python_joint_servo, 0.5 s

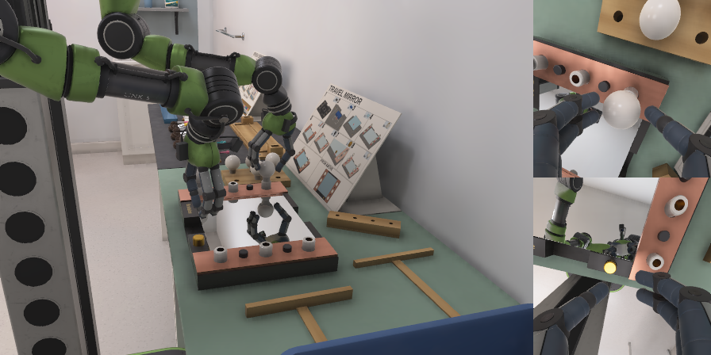R joints -13 -35 112 40 -84 76, 195 -123 132, 0 0 -100, 34 -94 0, 31, tips 0 -24 145, 12 23 146, -12 23 146. L joints -15 -7 89 -13 -60 -151, 405 142 104, -26 -3 -97, 95 17 -26, 51, tips 0 35 145, 12 -34 147, -12 -34 147. Torso joints 837. Base. Camera 90 -908 505, 27 89 -37, 96 -28 3
right.servo_j([-0.229, -0.611, 1.953, 0.694, -1.465, 1.334])
right.gripper.move(0.031)
right.move_thumb(0.000, -0.024, 0.145)
right.move_index(0.012, 0.023, 0.146)
right.move_middle(-0.012, 0.023, 0.146)
left.servo_j([-0.259, -0.123, 1.559, -0.219, -1.051, -2.639])
left.gripper.move(0.051)
left.move_thumb(0.000, 0.035, 0.145)
left.move_index(0.012, -0.034, 0.147)
left.move_middle(-0.012, -0.034, 0.147)
torso.move(0.837)
base.move(0.000, 0.000, 0.000)

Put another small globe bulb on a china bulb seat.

right.servo_j([-0.230, -0.611, 1.953, 0.694, -1.465, 1.335])
right.gripper.move(0.030)
right.move_index(0.012, 0.024, 0.146)
left.servo_j([-0.147, -0.158, 1.680, -0.200, -1.125, -2.672])
left.gripper.move(0.052)
left.move_index(0.012, -0.035, 0.147)
